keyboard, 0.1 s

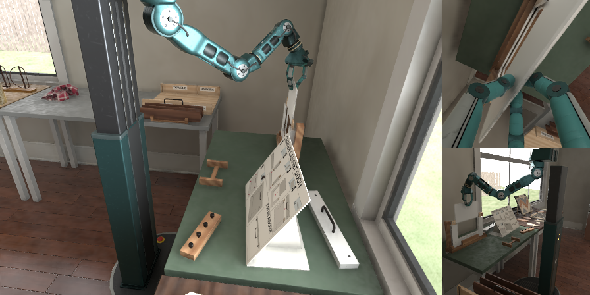R 329 346 1262, 1 100 4, -99 1 14, 11, tips 0 -11 156, 13 8 156, -13 8 152. Base. Camera 712, 1 47 88, 100 -2 0

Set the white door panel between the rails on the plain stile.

> f2 s1 x11
